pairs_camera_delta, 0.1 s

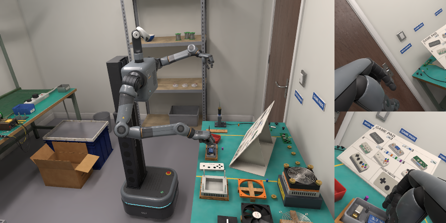R 267 199 1469, 54 74 40, 83 -36 -43, 0, tips 23 44 81, 24 48 124, 6 44 75, -13 40 67. L 353 -369 1973, 38 92 12, -74 23 63, 7, tips 16 -29 124, 25 -63 125, 6 -44 75, -13 -40 67. Base. Camera 910, -8 -90 -44

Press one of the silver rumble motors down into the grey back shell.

R: position x=-1 y=+10 z=-8 rotation rx=-1.2 ry=+0.6 rz=-0.5 thumb thumb_x=+1 thumb_y=-1 thumb_z=+0 index index_x=+0 index_y=+0 index_z=+0 middle middle_x=+0 middle_y=+0 middle_z=+0 ring ring_x=+0 ring_y=-1 ring_z=+1 | L: position x=+0 y=+0 z=+0 grip=+1 thumb thumb_x=+0 thumb_y=+0 thumb_z=+0 index index_x=+0 index_y=+1 index_z=+0 middle middle_x=+0 middle_y=+0 middle_z=+0 ring ring_x=+0 ring_y=+0 ring_z=+0
